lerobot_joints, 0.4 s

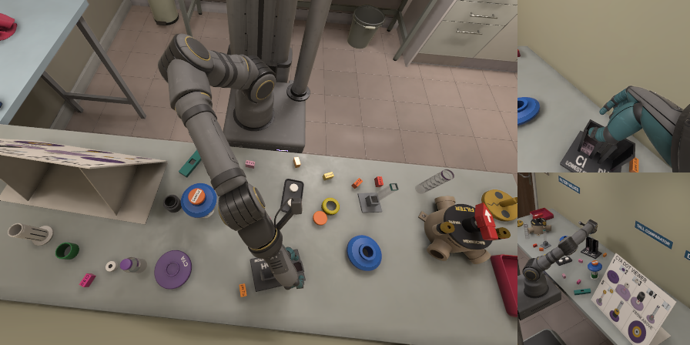R joints 48 48 76 91 -29 36 15, 569 143 147, -11 44 -89, 96 28 2, 17, tips 12 18 105, 13 60 106, 5 36 62. Torso joints 499. Base. Camera 598 46 680, -42 -1 -91, -9 100 3
{"j1.pos": 48.5, "j2.pos": 47.5, "j3.pos": 76.0, "j4.pos": 90.5, "j5.pos": -28.9, "j6.pos": 35.9, "j7.pos": 14.9, "grip.pos": 22, "thumb_x.pos": 12.4, "thumb_y.pos": 18.4, "thumb_z.pos": 104.5, "index_x.pos": 13.0, "index_y.pos": 60.3, "index_z.pos": 105.5, "middle_x.pos": 5.5, "middle_y.pos": 36.4, "middle_z.pos": 62.3, "t1.pos": 499.4, "forward.pos": 0.0, "left.pos": 0.0, "turn_left.pos": 0.0}

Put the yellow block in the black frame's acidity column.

{"j1.pos": 42.5, "j2.pos": 27.7, "j3.pos": 73.4, "j4.pos": 97.6, "j5.pos": -32.5, "j6.pos": 29.6, "j7.pos": 27.1, "grip.pos": 22, "thumb_x.pos": 12.6, "thumb_y.pos": 18.9, "thumb_z.pos": 104.6, "index_x.pos": 13.0, "index_y.pos": 60.5, "index_z.pos": 105.5, "middle_x.pos": 5.5, "middle_y.pos": 36.4, "middle_z.pos": 62.4, "t1.pos": 499.3, "forward.pos": -0.1, "left.pos": 0.0, "turn_left.pos": 0.0}
